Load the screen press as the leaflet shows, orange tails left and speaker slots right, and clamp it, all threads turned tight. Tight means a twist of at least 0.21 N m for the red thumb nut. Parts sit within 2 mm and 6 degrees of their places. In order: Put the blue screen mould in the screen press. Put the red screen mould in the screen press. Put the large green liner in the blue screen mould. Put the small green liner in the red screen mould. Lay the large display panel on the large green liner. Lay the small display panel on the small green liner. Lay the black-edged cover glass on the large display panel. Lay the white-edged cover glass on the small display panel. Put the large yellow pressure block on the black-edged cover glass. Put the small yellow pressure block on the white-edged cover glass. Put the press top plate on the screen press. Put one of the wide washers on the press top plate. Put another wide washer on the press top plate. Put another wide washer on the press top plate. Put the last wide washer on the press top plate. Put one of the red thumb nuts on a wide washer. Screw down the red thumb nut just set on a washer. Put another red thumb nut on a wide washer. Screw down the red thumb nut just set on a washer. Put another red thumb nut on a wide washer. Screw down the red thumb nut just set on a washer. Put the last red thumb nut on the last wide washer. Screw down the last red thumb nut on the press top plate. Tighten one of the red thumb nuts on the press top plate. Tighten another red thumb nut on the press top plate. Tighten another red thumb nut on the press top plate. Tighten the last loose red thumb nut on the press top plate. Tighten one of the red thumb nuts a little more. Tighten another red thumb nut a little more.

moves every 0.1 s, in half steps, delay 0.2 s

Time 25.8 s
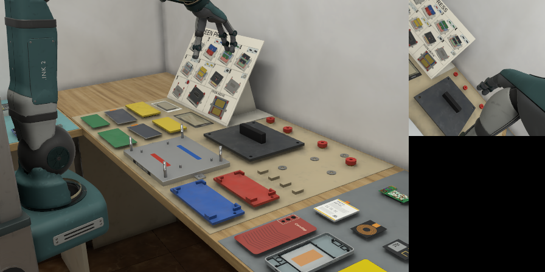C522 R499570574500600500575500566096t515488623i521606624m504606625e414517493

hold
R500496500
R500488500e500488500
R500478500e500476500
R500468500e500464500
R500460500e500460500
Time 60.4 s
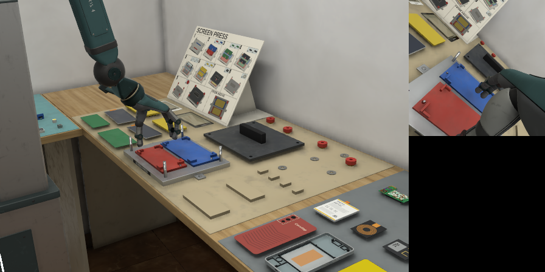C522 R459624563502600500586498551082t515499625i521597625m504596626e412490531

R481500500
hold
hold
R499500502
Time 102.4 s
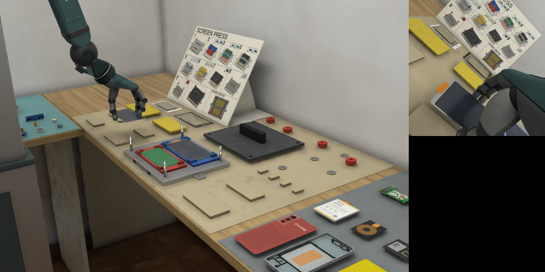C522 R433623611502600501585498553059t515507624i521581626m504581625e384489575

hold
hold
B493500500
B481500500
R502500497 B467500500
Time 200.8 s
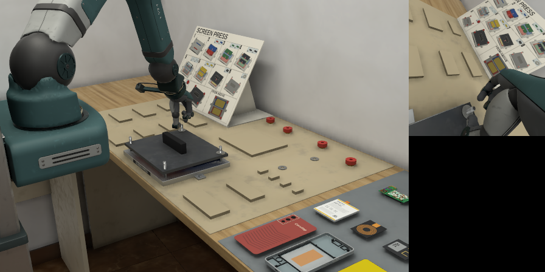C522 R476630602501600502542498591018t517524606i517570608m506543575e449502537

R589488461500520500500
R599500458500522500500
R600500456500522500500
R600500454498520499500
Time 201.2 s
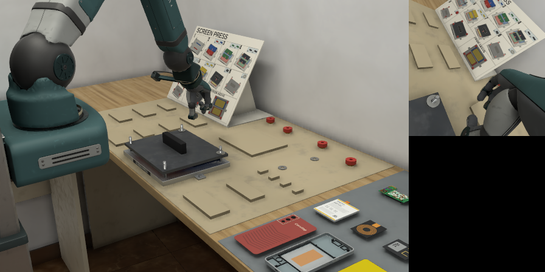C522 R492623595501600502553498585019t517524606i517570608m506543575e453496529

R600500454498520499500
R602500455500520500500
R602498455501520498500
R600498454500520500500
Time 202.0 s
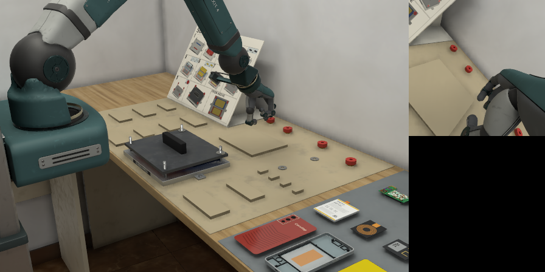C522 R534623577501600501576498565019t517524606i517570608m506543575e471501520

R598500453500516500500
R595510456500516500500
R586522459501512498500
R555542473501508498500
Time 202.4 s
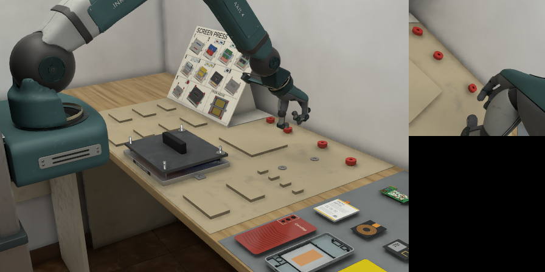C522 R555623567501600501584499554019t517524606i517570608m506543575e480507515

R524558488
R506552496
R501534498
R501516498
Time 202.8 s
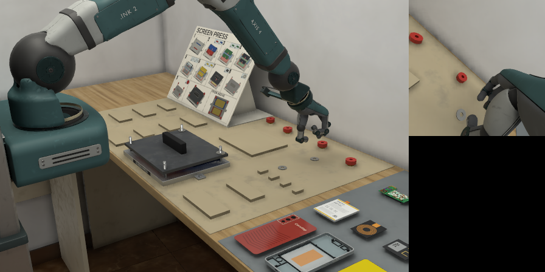C522 R565633563501600501587499550019t517524606i517570608m506543575e488517513

hold
hold
hold
R506512502
R511528506500500500500
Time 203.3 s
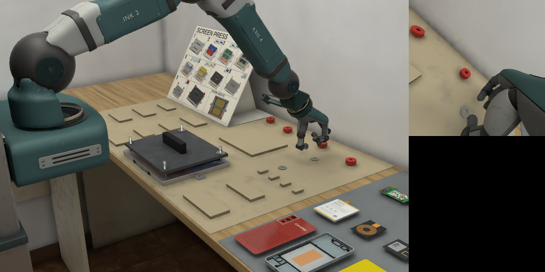C522 R565636562502600501587498550019t517524606i517570608m506543575e489520514

R509536503
R508536503
R504530501
R502522501
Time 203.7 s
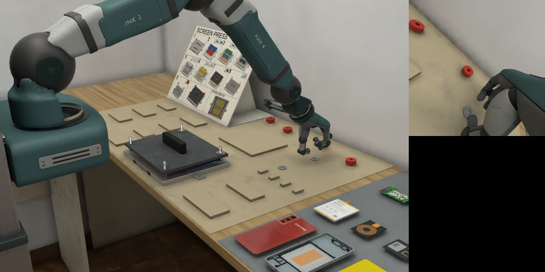C522 R567641563501600501587498550019t517524606i517570608m506543575e491525515

R500510500
hold
hold
Rt500505500i500495500
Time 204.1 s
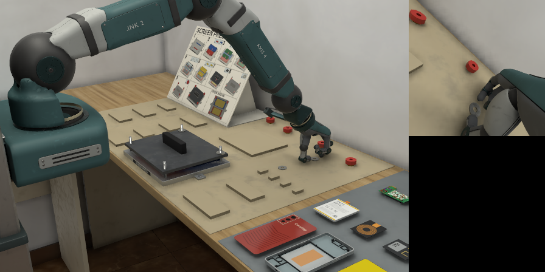C522 R567646563502600501587498550019t517524606i517570608m506543575e492529516

hold
Ri501495500
Ri501495500
Ri501495500
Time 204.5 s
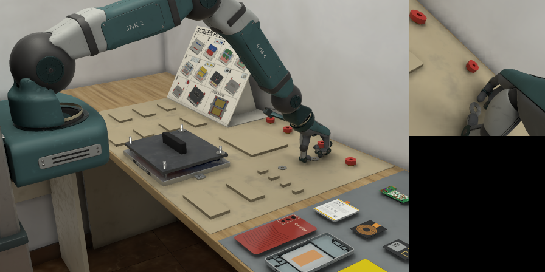C522 R567646563502600501587498550014t517527606i517567608m506543575e492529516

Rt500502500i500495500
Rt500499500i500499500
Rt500501499i500498499m500500498
R500502500t501503498i501497498m500500497
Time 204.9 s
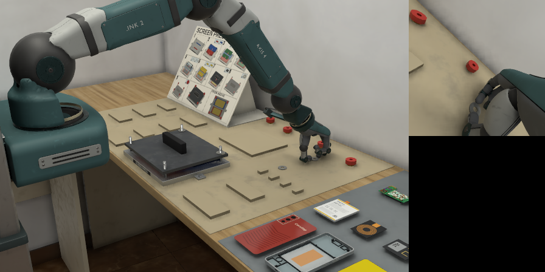C522 R567646563502600501587498550010t517528607i518563608m506543575e492529516

Rt501504498i501496498m500500497
Rm500500497
Rm500500497
Rm500500497
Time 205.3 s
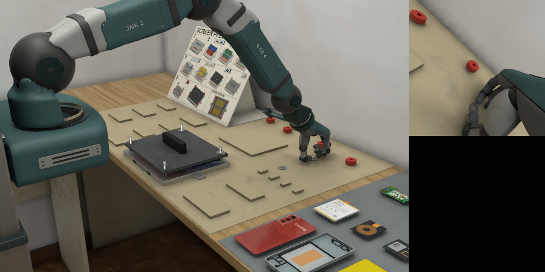C522 R567646563502600501587498550010t518529607i518563608m506543572e492529516

R500500500
R500490500m500500497
R502476501
R502456501
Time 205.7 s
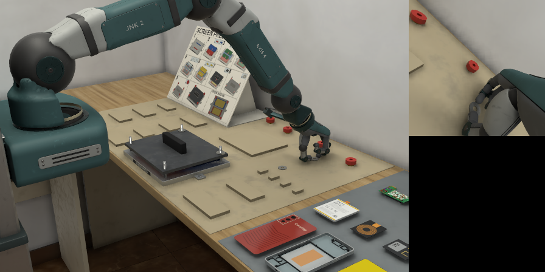C522 R567646563502600501587498550009t518529607i518563608m506543568e492529516

R500438500t499502499m500501498
R492420497
R482410496
R448436489500498500500
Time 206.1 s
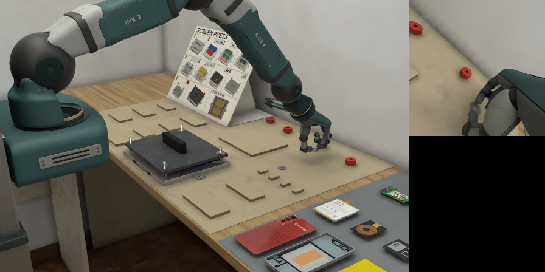C522 R567637563502600501587498550009t518529607i518563608m506544566e490522514

R415474483499494502500
R399494480499494502500
R397500479499492502500
R394502480500492500500
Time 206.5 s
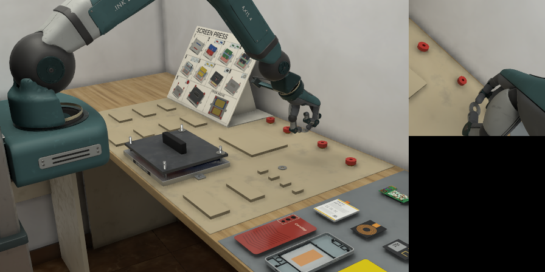C522 R556624561502600501585498552010t518529607i518563608m506544565e482507512

R392502479499492502500
R392500479499490502500
R394500480499490502500
R394502482499490502500
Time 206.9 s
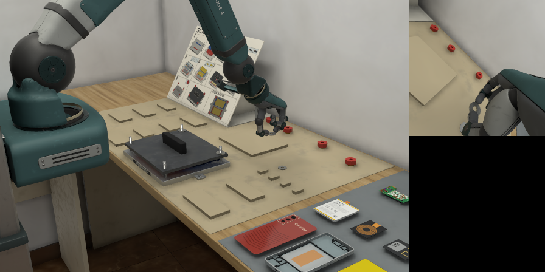C522 R534624557502600501582497557010t518529607i518563608m506544565e474497511

R394502482499488502500
R394502482499488502500
R398502481499488502500
R410502484499488502500
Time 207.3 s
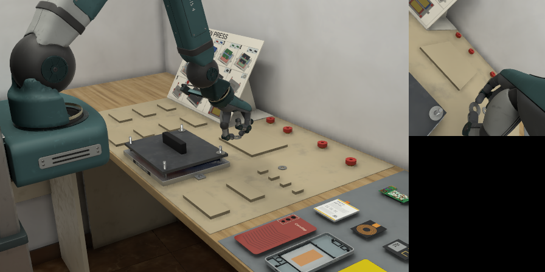C522 R511624552502600501578498563010t518529607i518563608m506544565e465490511

R423500489500488500500
R445500492500492500500
R465500496499494502500
R481502499
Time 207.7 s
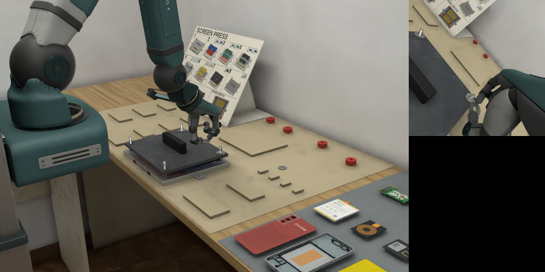C522 R491624548502600501572498570010t518529607i518563608m506544565e459486511

hold
R497500501
hold
B499500500
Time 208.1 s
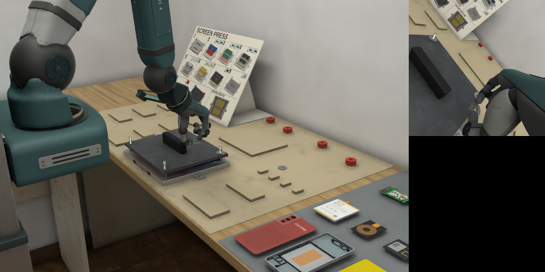C522 R487624547501600501570498572010t518529607i518563608m506544565e457485512

B490500500
B475500500
B461500500
B455500500
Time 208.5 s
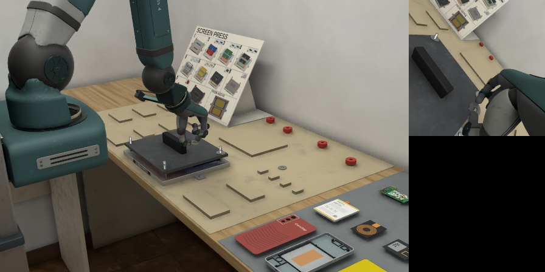C522 R485625546501600501570499572010t518529607i518563608m506544565e456485511

B458500500
B468500500
B485500500
hold
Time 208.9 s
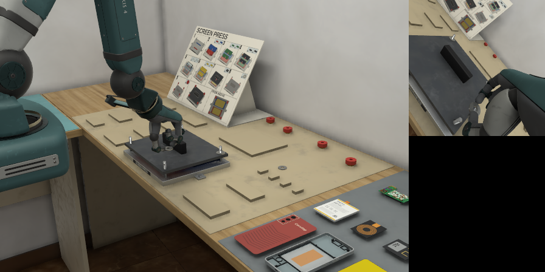C522 R468624536501600501570498572010t518529607i518563608m506544565e441485502

hold
hold
hold
hold
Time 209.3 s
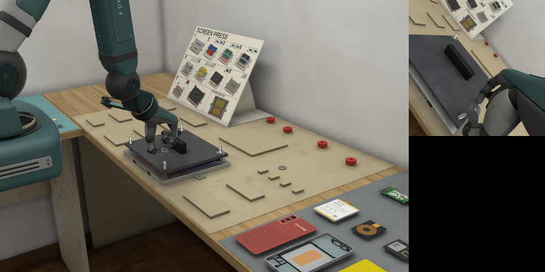C522 R467624536501600501570499572010t518529607i518563608m506544565e437485500

hold
hold
hold
R500514500
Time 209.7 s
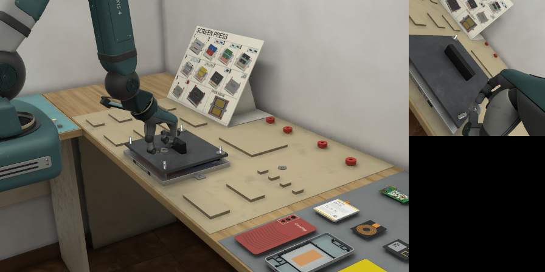C522 R467624535501600501570498572010t518529607i518563608m506544565e437485500

R502530501
R502532501
R501526498
R499520497
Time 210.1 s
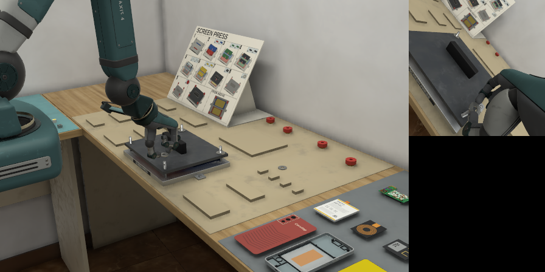C522 R467628535501600501570499572010t518529607i518563608m506544565e440488502

R500514500t499502498i501494498
R502508501
R500502500
hold
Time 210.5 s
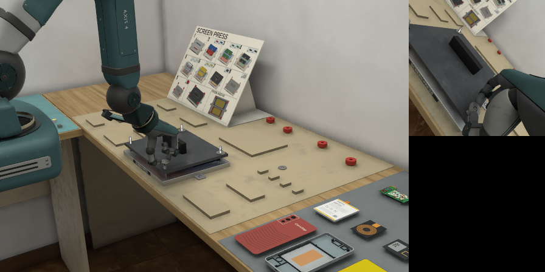C522 R467632535501600501570498572010t518529607i518563609m506544565e443492505

hold
R500510500
R500520500
R500520500
R500514500t499502499i500496498
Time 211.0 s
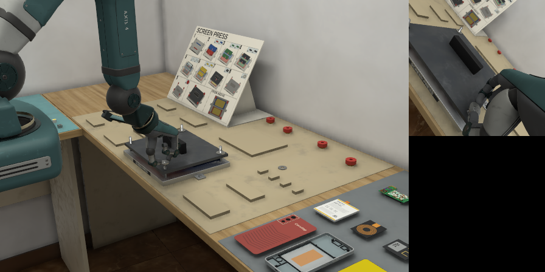C522 R467633535501600501570498572010t517529607i518563609m506544565e444493506

R500508500t500501499i500498499
Rt500499500i500501500
Rt500496501i500503500
Rt500494501i500506500
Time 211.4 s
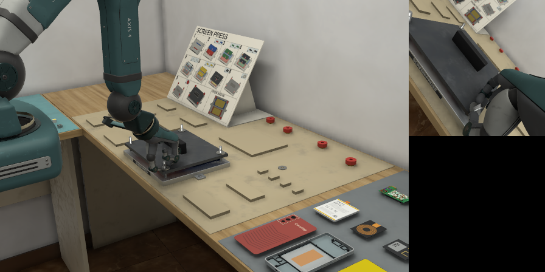C522 R467636535501600501570498572010t517529607i518563609m506544565e446496508

Rt500496500m500499504
Rt500499499i499503499m500500506
Rm500499507
Rm500500505
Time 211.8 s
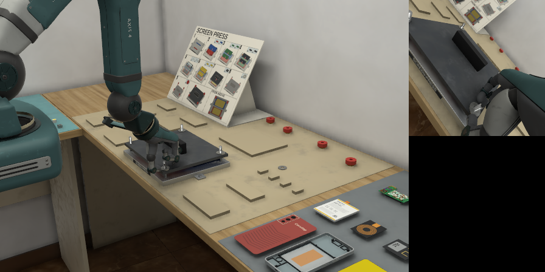C522 R467636536501600501570498572017t517524607i518568609m506544566e446496508

Rm500500503
Rm500500502
hold
Rm500500501
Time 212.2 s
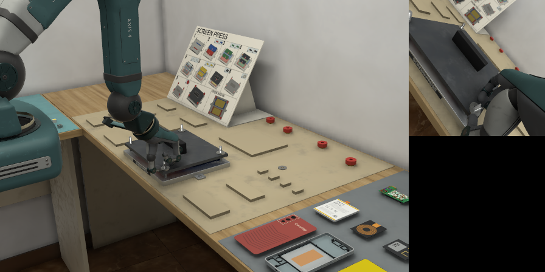C522 R467636535501600501570498572017t517525607i517569608m506543574e446496508

R501496498t500499500i500501500
R501478498
R504458501
R519442505500504500500
R544438508500508500500
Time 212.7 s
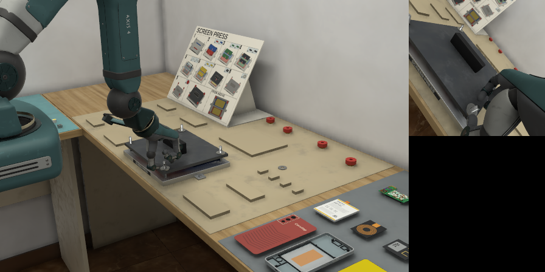C522 R467633535501600501570498572018t517524607i517570608m506543574e445494507

R574460514500512500500
R595486520500514500500
R605498522500514500500
R606500518500512500500
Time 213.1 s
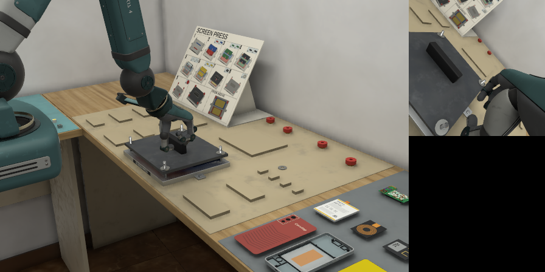C522 R479623538501600501574498567018t517524607i517570608m506543574e440486499

R604498517501510498500
R604500517501510498500
R606500518500510500500
R606500518500508500500
